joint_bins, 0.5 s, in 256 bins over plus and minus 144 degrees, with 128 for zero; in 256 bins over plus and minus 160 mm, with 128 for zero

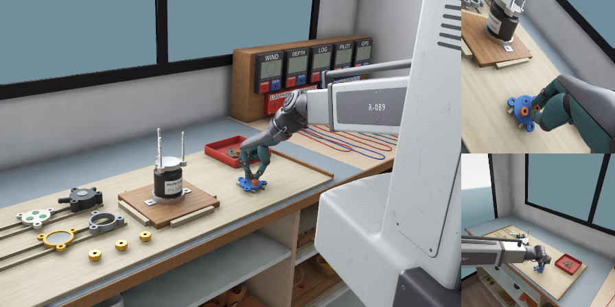R joints 0 73 87 32 -49 -59, 663 88 43, 0 -1 -100, 73 68 -1, 7, tips 15 39 121, 23 59 122, 6 63 123, -8 28 64, -17 31 57. Torso joints 710. Base. Camera -399 533 572, 87 -31 -38, -32 -95 3

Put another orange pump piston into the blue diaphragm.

128 127 129 128 128 128 0 127 128 129 128 128 128 128 127 127 128 128 128 128 128 128 128 128 128 128
